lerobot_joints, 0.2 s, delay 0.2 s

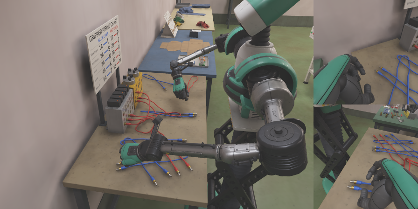R joints 35 74 -59 100 118 -80 -66, 270 -284 102, -48 2 -88, 4 100 0, 12, tips 17 28 107, 18 67 108, 6 43 74, -10 40 66, -21 39 60. L joints 70 92 -91 111 107 -26 11, 433 322 180, -1 -50 -87, -100 3 -1, 13, tips 18 -27 106, 17 -67 108, 6 -43 74, -10 -40 66, -22 -39 59. Torso joints 391. Base. Camera 237 953 818, 15 -84 -53, -98 -18 0
{"right_j1.pos": 35.3, "right_j2.pos": 74.2, "right_j3.pos": -59.3, "right_j4.pos": 99.9, "right_j5.pos": 118.5, "right_j6.pos": -79.8, "right_j7.pos": -66.1, "right_grip.pos": 13, "right_thumb_x.pos": 17.2, "right_thumb_y.pos": 27.7, "right_thumb_z.pos": 106.7, "right_index_x.pos": 17.5, "right_index_y.pos": 66.7, "right_index_z.pos": 107.8, "right_middle_x.pos": 6.3, "right_middle_y.pos": 43.2, "right_middle_z.pos": 74.1, "right_ring_x.pos": -9.7, "right_ring_y.pos": 40.3, "right_ring_z.pos": 66.5, "right_little_x.pos": -21.4, "right_little_y.pos": 39.2, "right_little_z.pos": 59.5, "left_j1.pos": 70.2, "left_j2.pos": 91.8, "left_j3.pos": -90.7, "left_j4.pos": 110.9, "left_j5.pos": 106.7, "left_j6.pos": -26.4, "left_j7.pos": 11.3, "left_grip.pos": 14, "left_thumb_x.pos": 17.6, "left_thumb_y.pos": -27.0, "left_thumb_z.pos": 106.0, "left_index_x.pos": 17.2, "left_index_y.pos": -66.9, "left_index_z.pos": 108.0, "left_middle_x.pos": 6.3, "left_middle_y.pos": -43.4, "left_middle_z.pos": 74.2, "left_ring_x.pos": -9.9, "left_ring_y.pos": -40.2, "left_ring_z.pos": 65.8, "left_little_x.pos": -21.7, "left_little_y.pos": -39.3, "left_little_z.pos": 59.2, "t1.pos": 390.6, "forward.pos": 0.0, "left.pos": 0.0, "turn_left.pos": 0.0}

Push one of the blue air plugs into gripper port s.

{"right_j1.pos": 35.4, "right_j2.pos": 70.9, "right_j3.pos": -60.9, "right_j4.pos": 97.3, "right_j5.pos": 114.3, "right_j6.pos": -84.9, "right_j7.pos": -72.4, "right_grip.pos": 13, "right_thumb_x.pos": 17.3, "right_thumb_y.pos": 27.6, "right_thumb_z.pos": 106.7, "right_index_x.pos": 17.5, "right_index_y.pos": 66.2, "right_index_z.pos": 107.7, "right_middle_x.pos": 6.3, "right_middle_y.pos": 43.2, "right_middle_z.pos": 74.2, "right_ring_x.pos": -9.8, "right_ring_y.pos": 40.2, "right_ring_z.pos": 66.5, "right_little_x.pos": -21.2, "right_little_y.pos": 39.2, "right_little_z.pos": 59.1, "left_j1.pos": 70.2, "left_j2.pos": 91.8, "left_j3.pos": -90.8, "left_j4.pos": 110.8, "left_j5.pos": 106.8, "left_j6.pos": -26.4, "left_j7.pos": 11.3, "left_grip.pos": 14, "left_thumb_x.pos": 17.6, "left_thumb_y.pos": -26.8, "left_thumb_z.pos": 106.3, "left_index_x.pos": 17.1, "left_index_y.pos": -67.1, "left_index_z.pos": 108.1, "left_middle_x.pos": 6.2, "left_middle_y.pos": -43.4, "left_middle_z.pos": 74.1, "left_ring_x.pos": -9.9, "left_ring_y.pos": -40.2, "left_ring_z.pos": 65.6, "left_little_x.pos": -21.5, "left_little_y.pos": -39.3, "left_little_z.pos": 59.3, "t1.pos": 390.7, "forward.pos": 0.0, "left.pos": 0.0, "turn_left.pos": 0.0}
